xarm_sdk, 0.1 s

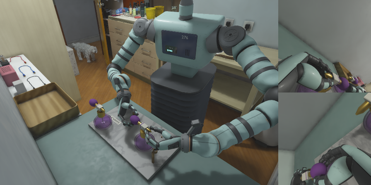R 521 19 124, 22 98 1, 70 -15 -70, 29, tips 12 17 104, 22 58 106, 6 59 106. L 538 109 124, -21 -98 6, -95 22 21, 10, tips 12 -27 105, 21 -52 106, 5 -48 104. Base. Camera 897 349 591, -65 -51 -57, -59 81 -4
right.set_servo_cartesian([520.9, 18.8, 123.5, -89.0, -45.4, -13.4])
right.set_gripper_position(303)
right.move_thumb(11.9, 17.5, 104.2)
right.move_index(21.8, 58.3, 105.8)
right.move_middle(5.5, 59.3, 105.8)
left.set_servo_cartesian([537.7, 109.2, 123.6, 74.0, -77.7, 3.3])
left.set_gripper_position(105)
left.move_thumb(12.1, -27.2, 105.0)
left.move_index(20.6, -51.9, 106.0)
left.move_middle(5.1, -47.6, 104.3)
base.move(0.0, 0.0, 0.0)

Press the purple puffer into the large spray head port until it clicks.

right.set_servo_cartesian([521.3, 19.1, 123.4, -89.0, -45.4, -13.4])
right.set_gripper_position(464)
right.move_thumb(12.9, 10.0, 104.2)
right.move_index(20.8, 67.3, 104.8)
right.move_middle(5.5, 67.3, 105.8)
left.set_servo_cartesian([537.8, 109.5, 123.7, 73.9, -77.7, 3.4])
left.set_gripper_position(241)
left.move_thumb(12.1, -22.2, 105.0)
left.move_index(19.6, -57.9, 105.0)
left.move_middle(5.1, -58.6, 105.3)
base.move(0.2, 0.1, 0.0)
